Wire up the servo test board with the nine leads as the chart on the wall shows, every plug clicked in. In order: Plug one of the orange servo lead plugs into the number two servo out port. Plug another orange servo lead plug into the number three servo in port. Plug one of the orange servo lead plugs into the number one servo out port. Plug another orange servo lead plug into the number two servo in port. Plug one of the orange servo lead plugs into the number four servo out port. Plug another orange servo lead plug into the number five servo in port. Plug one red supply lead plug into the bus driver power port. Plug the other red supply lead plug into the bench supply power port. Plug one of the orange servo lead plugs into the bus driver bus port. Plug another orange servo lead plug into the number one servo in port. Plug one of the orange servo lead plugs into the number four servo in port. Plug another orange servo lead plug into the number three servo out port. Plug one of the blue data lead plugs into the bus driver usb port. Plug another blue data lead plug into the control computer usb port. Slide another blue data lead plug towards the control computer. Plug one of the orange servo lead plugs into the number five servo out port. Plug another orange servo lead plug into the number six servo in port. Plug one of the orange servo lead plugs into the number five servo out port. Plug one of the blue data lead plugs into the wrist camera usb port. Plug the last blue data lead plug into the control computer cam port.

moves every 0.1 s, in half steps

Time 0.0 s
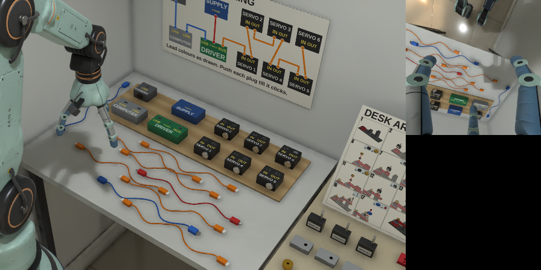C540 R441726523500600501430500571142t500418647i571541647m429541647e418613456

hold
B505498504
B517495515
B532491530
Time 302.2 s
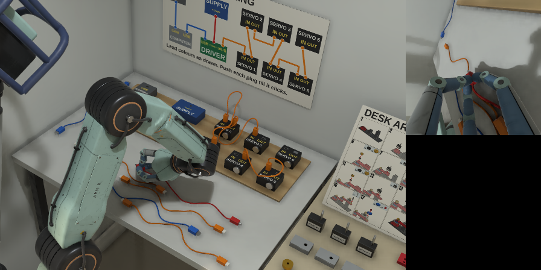C540 R471780545435560547551580467007t500489641i510500644m488493644e461681484

R500478500
R500492500
hold
hold
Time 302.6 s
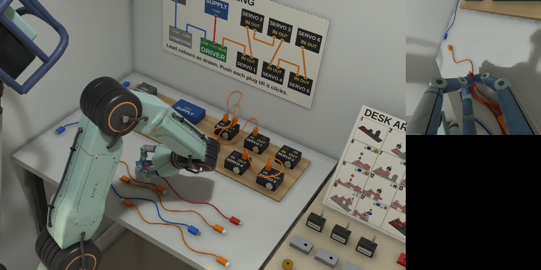C540 R471777545435560547550580467000t500493638i501503642m491489642e459680482

R515500491t500487508i486491487m522501487
R529502483t500486508i526509510m491519505
R527510483t500486507m490521505
R515514491i523511510m491520505
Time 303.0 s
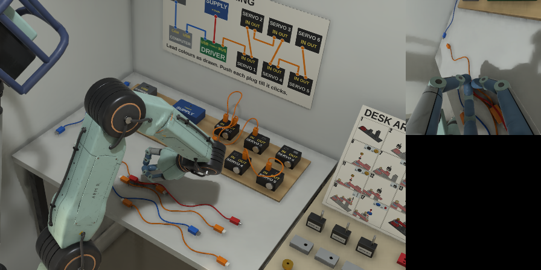C540 R475778542435560547550580467011t500483645i507507643m487501645e462681483

R505510496i511504503m494510502
R501504498i504501501m498504501
Rm500502500
hold
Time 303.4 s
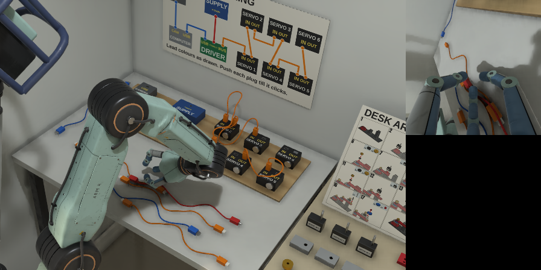C540 R476779542435560547550580467027t500479646i518511646m481511647e463681483

R498500499
R480502490500502500500t500501501i500499500m501500500
R461502483500504500500
R452502478500506500500t500501500
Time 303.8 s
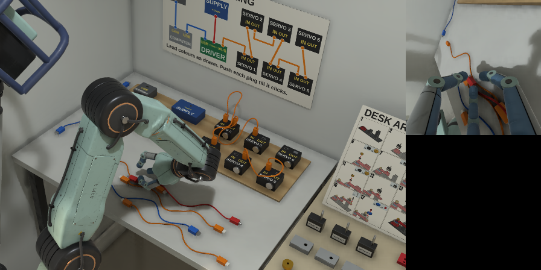C540 R470780540436560548550580466026t500479647i518510646m482511647e460680482

R454504479
R470514488500502500500
R488526497
R499522502
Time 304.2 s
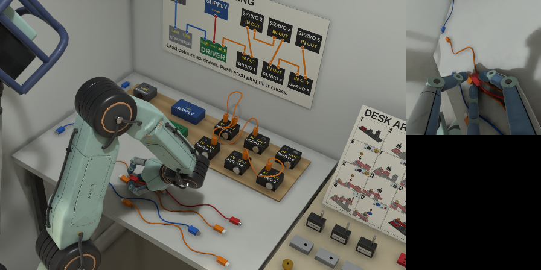C540 R465784537437560549549580466024t500480646i518510646m483509646e457678480

R502510501
R500504500
hold
Rm499504501
Rm499505501
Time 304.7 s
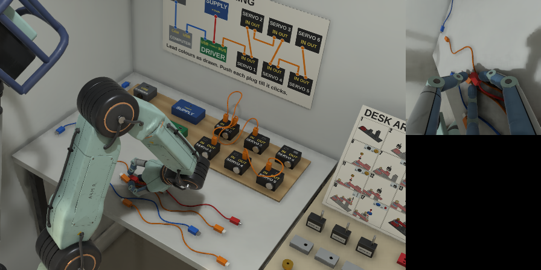C540 R465784537437560549549580466024t500480646i518510646m483507646e458679481

Rt500504500i496498500m504502501
R499504502m504501501
Rt500504500i496498500m504500501
R501504503t500504500i495498500m504500500
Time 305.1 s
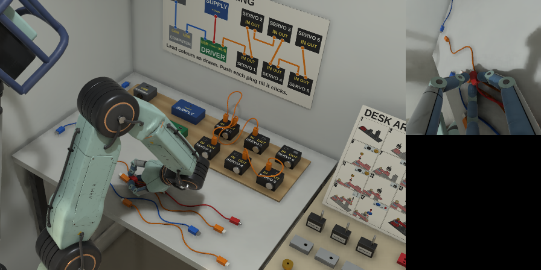C540 R465784537437560549549580466016t500484646i515508647m486505646e458679481

R502506501t500504500i500501500m505500500
R502508501t500504500m500503500
R499508502t500504501
R499510502t500501500i499503500m501504500
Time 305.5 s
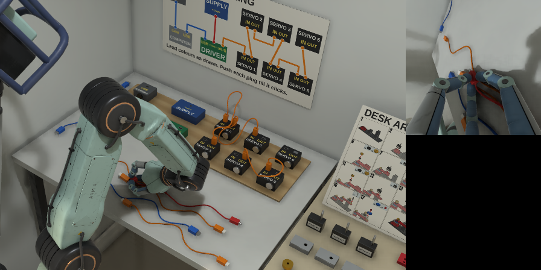C540 R465785537437560549549580466012t500488647i515505646m487503645e459679481

R499512502t500509495i487496494m514497494
R499512502t500519488i475490485m526491485
R499512502t500527481i466486474m534487474
R499512502i467487475m532488475
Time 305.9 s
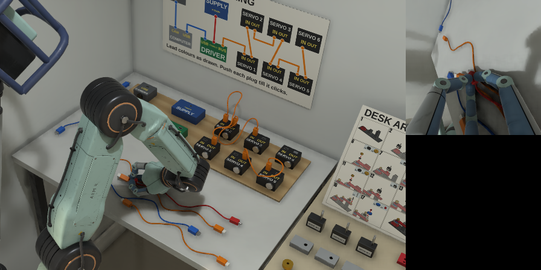C540 R465786537437560550549580466007t500490645i513501644m489499644e459680482

hold
Rt500524484i468488476
hold
hold
Rt500494499
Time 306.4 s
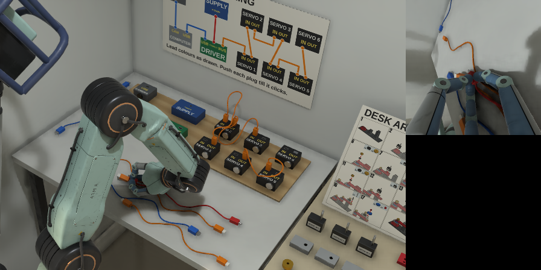C540 R465786537437559550549580466007t500490645i513501644m489499644e460680482

Rt500488499
Rt500490498m532490476
Rt500492498i468494478m531496478
Rt500499500m531499480
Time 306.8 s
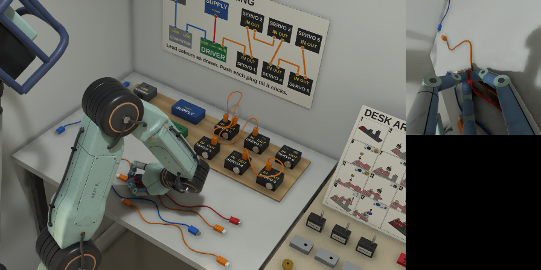C540 R465787538437560550549580466017t500478643i513495643m490491641e460680482

Rt500508501m530501481
hold
hold
Rt500505499
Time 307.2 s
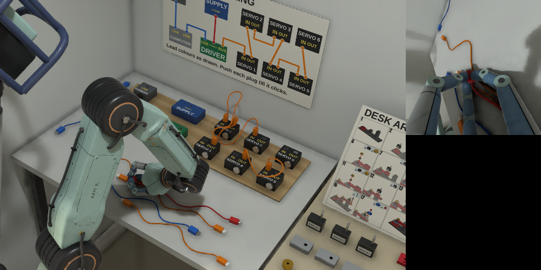C540 R465787538437560549549580466015t500481646i513496643m490492642e460680482

R500502500
hold
hold
Rt500509497i488504497m511507499
Rt500519491i476498488m523501489
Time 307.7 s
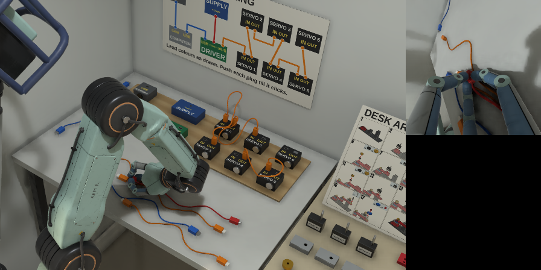C540 R465787538437560549549580466014t500481646i513496644m490493642e460680482

Rt500527484i467492476m532494477
Ri466491475m533492475
Rt500522486m533492475
Rt500521487
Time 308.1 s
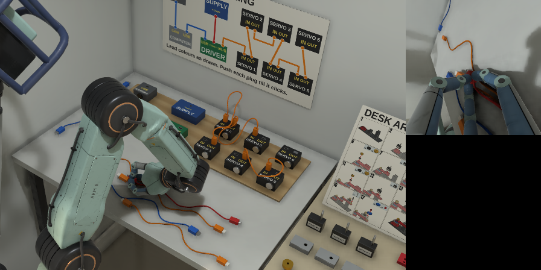C540 R465787538437560550549580466009t500487643i513497644m490495643e460680482

hold
hold
Rt500491500
Rt500487499
Rt500489498
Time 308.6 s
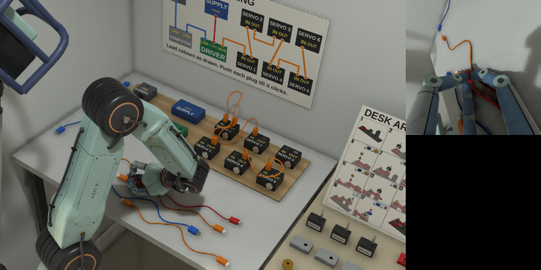C540 R465787538437560549549580466018t500478643i513495643m490489642e460680482

Rt500491499m533498478
Rt500499500i467494477m532502480
Rt500504501i467493477m530505483
hold
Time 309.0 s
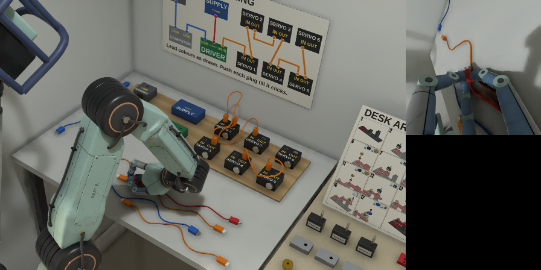C540 R465787538437560549549580466021t500475643i513495644m491486640e460680482

hold
hold
hold
R500492500
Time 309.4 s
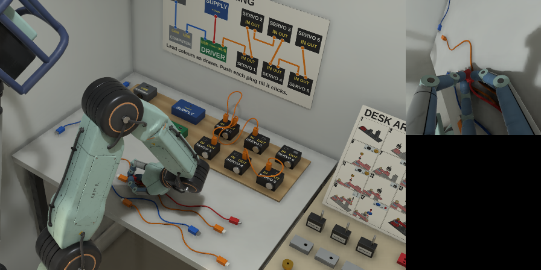C540 R465787538437560549549580466020t500476644i513496644m491487641e460680482

R500480500
R500472500i468490476
R500468500i471485476m528506484
R500464500
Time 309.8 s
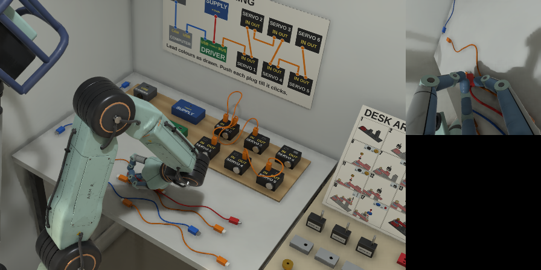C540 R465781538437560549549580465016t500476644i504506644m495485638e456678480

R500464500
R500478500
hold
hold
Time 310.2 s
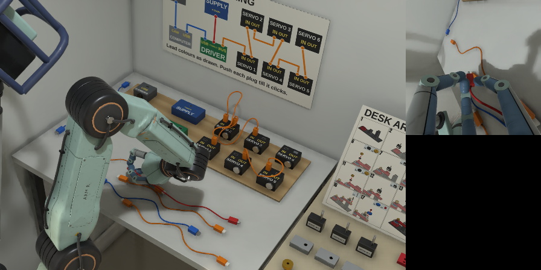C540 R465777538437560549549580466016t500475644i504506644m495485638e453677477

R516500489t500504503i489488489m512515498
R530502478i517505503m481527509
R528508482i520506503m478531509
R515514491i518504502m477530508
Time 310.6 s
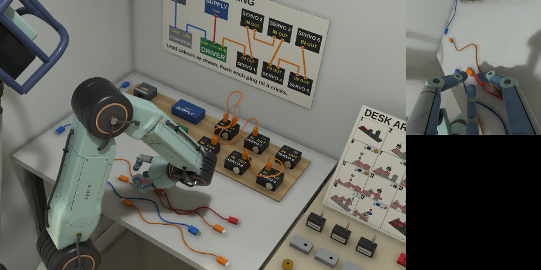C540 R470778534437560549549580466028t500479647i519510646m480509646e455677478

R507512497i507502501m493514502
Ri498499500m504500500
Ri494498500m508494499
Rm506493499
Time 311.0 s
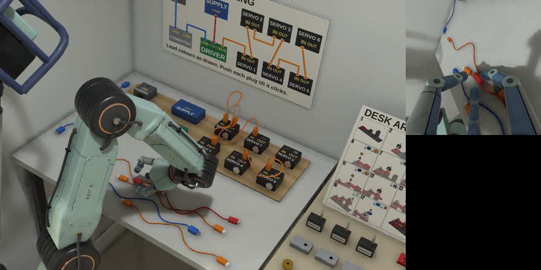C540 R470779534437560549549580466029t500479647i520511647m480513647e457678479

R498500499
R496502500500502500500m502498500
R493506500500506500500
R493512503
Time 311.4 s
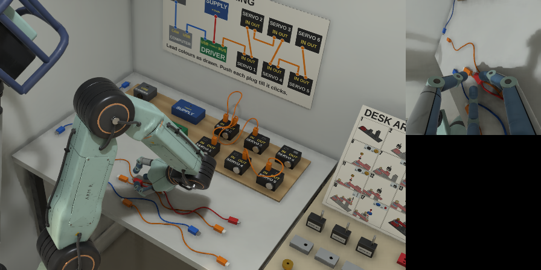C540 R469780534438560551548580464026t500479647i518510647m482511647e456678479

R496518502
R497514501
R499508502
R500504500
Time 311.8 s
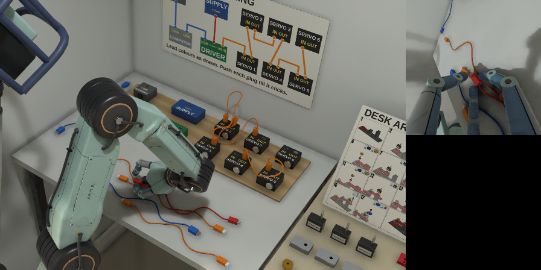C540 R469783535438560551548580464026t500479647i518510647m482510647e458678480

hold
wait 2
R500502500t500505500i495497500m505497500
hold
R500504500t500505500i495497500m505497500
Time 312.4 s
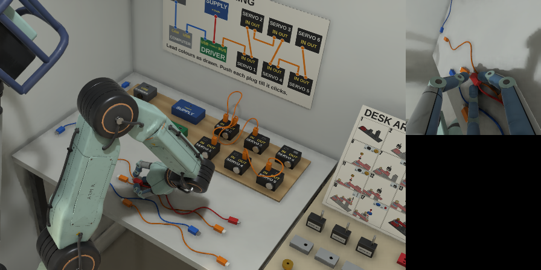C540 R469783534438560551548580464019t500483647i515508647m485509647e458678480

R500504500t500505500i494497500m505497500
R500506500t500505500i498500500m501500500
R500506500t500505500i499500499
R500506500t500505500
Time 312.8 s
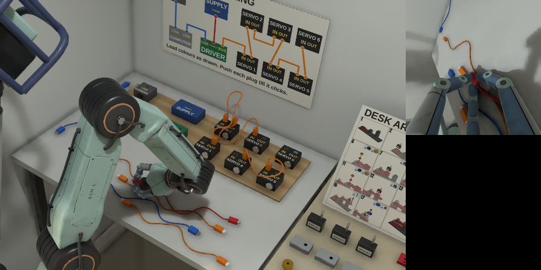C540 R469784534438560551548580464012t500489647i514506648m486507648e459679480

R500508500t500505500
R500508500t500505500
R499508502m501502500
Rt500511494i485495493m515495493
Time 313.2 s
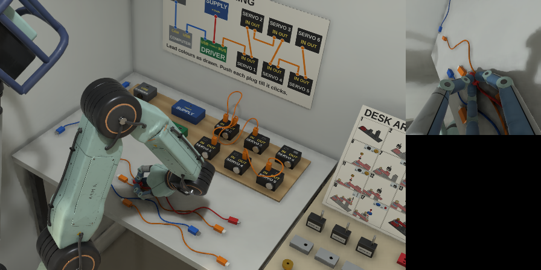C540 R469785534438560551548580464008t500493648i514504646m486504646e459679481

Rt500521486i473489482m527488482
hold
Rt500520487i474489482m527488482
R500506500t500520487i473489482m527488482
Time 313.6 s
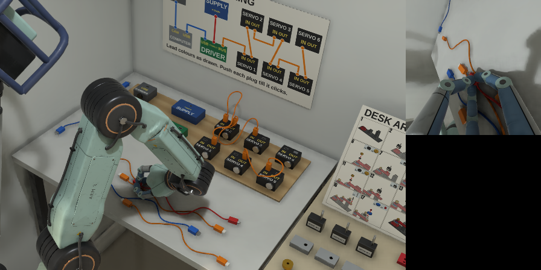C540 R469785534438560551548580465004t500495646i512503645m488503645e459679481

Rt500520486i472488481m528488480
Rt500504496i472488480m528488480
Rt500490498
hold
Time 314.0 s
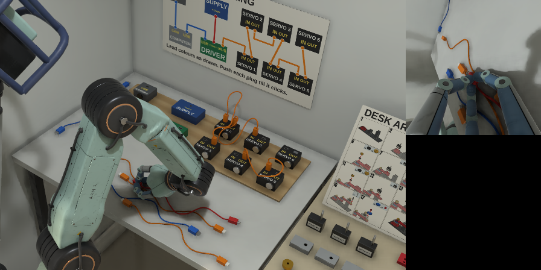C540 R469786534438560551548580464006t500490646i512499645m488500645e460679481

Rt500490498i472493482m528492481
Ri472497483m528495482
Rt500499501m528497483
hold
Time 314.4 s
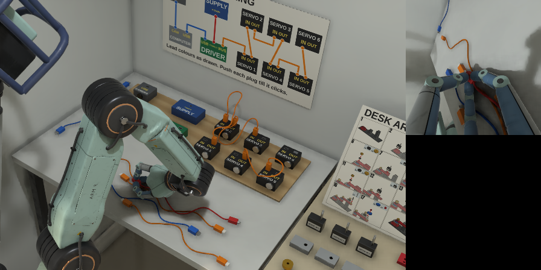C540 R469786534438560551548580464013t500481644i512496644m488497644e460679481

hold
hold
hold
Rt500502501i493507499m508506499
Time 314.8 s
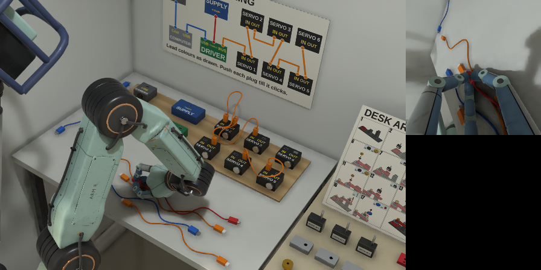C540 R469786534438560551548580464012t500483645i512496644m488497644e460679481

Ri499511503m501509503
Rt500502501m501509502
Rt500504501
hold
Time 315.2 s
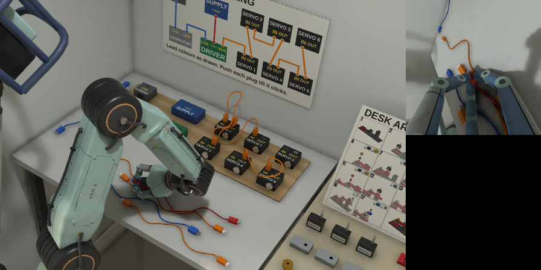C540 R469785535438560551548580464011t500487647i513501646m487501646e460679481

Rt500505500
Rt500506500
Rt500505500
Rt500501499i496504500m504504500
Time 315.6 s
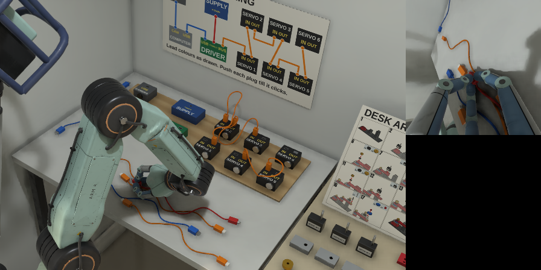C540 R469785535438560551548580465008t500491648i513502646m487502646e460679481

Rt500511493i483496492m517496492
Rt500499498i477492487m523492487
Rt500486501i477493487m523493487
R500502500t500486501
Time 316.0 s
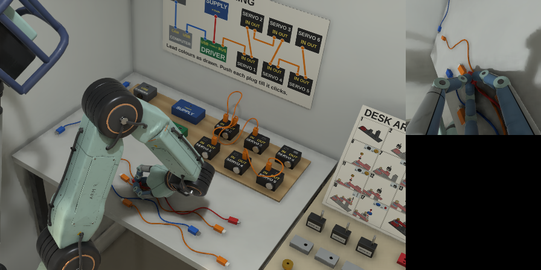C540 R469786534438560551548580464011t500484646i512498645m488498645e460679481

Rt500484501i478497488m522497488
Rt500497501i478498489
Rt500504501
hold
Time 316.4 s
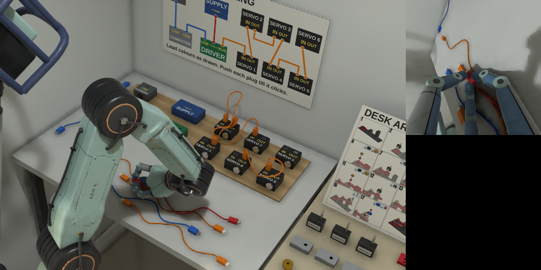C540 R469786534438560551548580464014t500479648i512498645m488498645e460679481

hold
hold
hold
Rt500508499i498508501m502508501
hold
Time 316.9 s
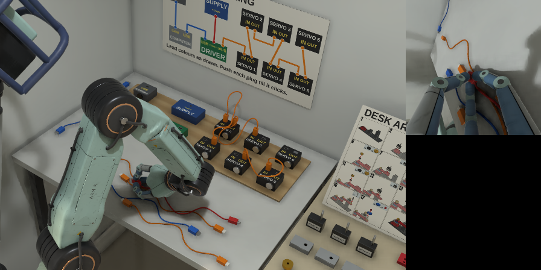C540 R469786534438560551548580464011t500486647i513500646m487500646e460679481

Rt500507499
Rt500506499
Rt500505500
Rt500501500
Rt500511494i483496492m516497492
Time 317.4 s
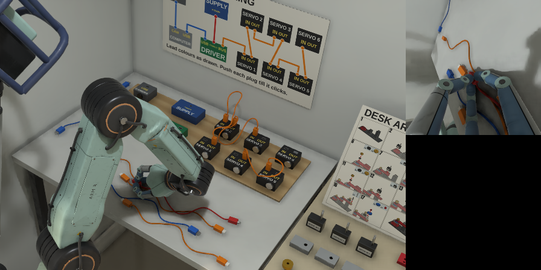C540 R468785535438560551548580465008t500491647i513502646m487502646e460679481

Rt500521486i471489481m528489481
Rt500527480i464485471m536485471
Rt500525482
Rt500507494m535486472
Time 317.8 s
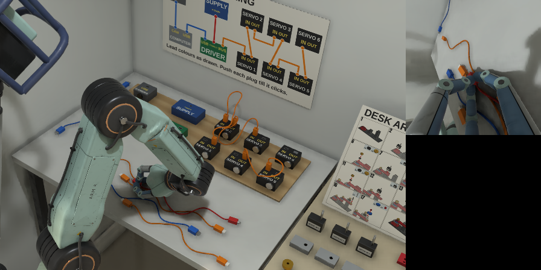C540 R469785535438560551548580465003t500495645i512501646m488501645e460679481

Rt500488501
Rt500490499
Rt500490498i465490473m535490474
Rt500489500i465495475m534495476
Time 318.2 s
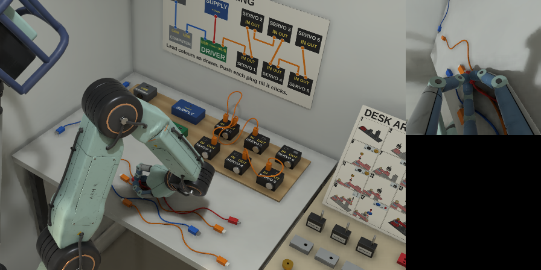C540 R469786534438560551548580464013t500484644i512493644m488493644e460679481

Rt500492502
Rt500500503
hold
hold
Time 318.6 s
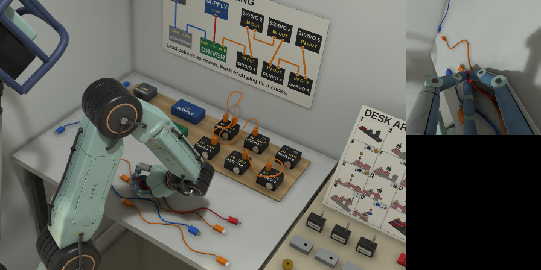C540 R469786534438560551548580464016t500479646i512493644m488493644e460679481

hold
hold
R500490500
R500478500
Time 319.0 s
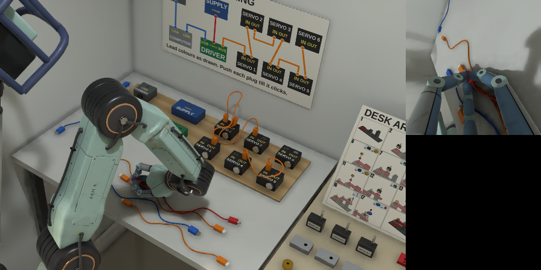C540 R469785534438560551548580464015t500480647i512493644m488493644e459679481

R500472500
R500468500
R500466500
R500464500t500505499
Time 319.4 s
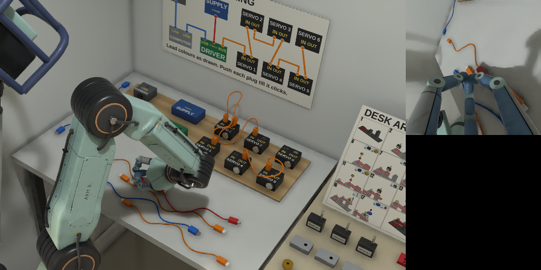C540 R469778534438560551548580464009t500480647i505493641m495493641e454677478

R500478500t500504500
R500492500t500504500
hold
hold
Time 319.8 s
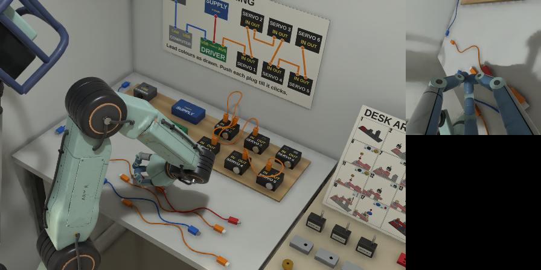C540 R469775534438560551548580464008t500481648i505493641m495493641e452676476

R515504491t500499499i489503494m510503495
R528508482t500498499i516514506m485516506
R524514484i517514506m485516506
R512516491i515511505
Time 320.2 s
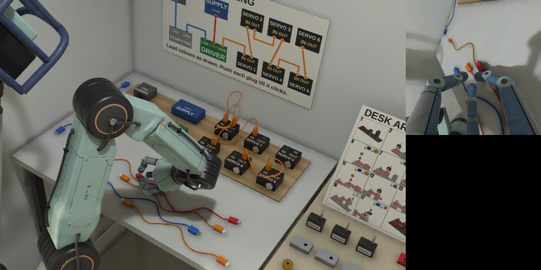C540 R473777531438560551548580464020t500480647i517505646m484506646e456677478

R505512496i506507502m494506502
hold
Ri499503500
Rm500501500
R498500503500502500500
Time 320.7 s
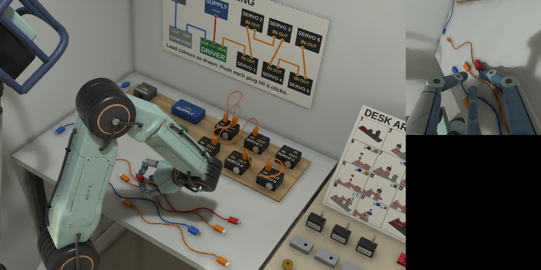C540 R473778531438560551548580464026t500479647i519510647m481510647e457678478

R491502515500514500500
R483504527500528500500i499500500m501500500
R479504534500536500500
R480506532500534500500
